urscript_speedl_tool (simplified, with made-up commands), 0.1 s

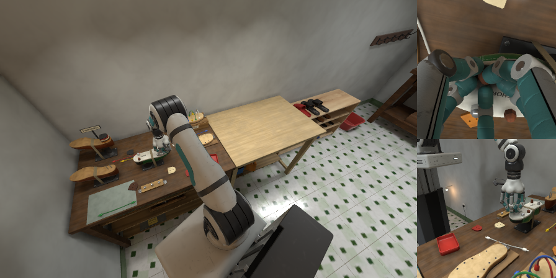R -300 846 643, 0 100 0, -95 1 31, 22, tips 0 -18 146, 8 -4 141, 12 15 147, -13 15 147, -17 -7 146. Base. Camera 978, 0 75 66, 100 0 0

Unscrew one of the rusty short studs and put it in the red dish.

speedl(in_tool([0.000, 0.000, 0.000, -0.01, 0.01, 1.97]), a=5)
rq_move(219)
set_thumb([0.000, 0.000, 0.000])
set_index([0.021, -0.004, 0.010])
set_middle([0.000, 0.000, 0.000])
set_ring([0.008, -0.018, -0.002])
set_little([0.000, 0.000, 0.000])
set_base([0.000, 0.000, 0.00])
